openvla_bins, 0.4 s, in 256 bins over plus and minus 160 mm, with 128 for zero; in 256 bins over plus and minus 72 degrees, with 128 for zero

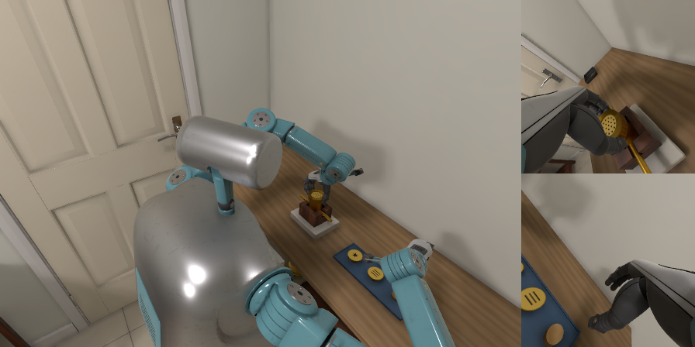R 423 254 834, 31 66 69, 65 -67 35, 65, tips 15 7 125, 21 87 125, 4 86 125. L 206 81 1108, 2 81 59, 51 49 -70, 51, tips 17 -13 124, 21 -79 125, 4 -79 125. Base. Camera 1676, -3 -81 -59

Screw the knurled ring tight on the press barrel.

128 128 128 128 128 128 171 128 128 128 128 128 128 128 128 128 128 129 127 130 192 174 96 127 128 129 128 128 128 128 128 128 128 128 128
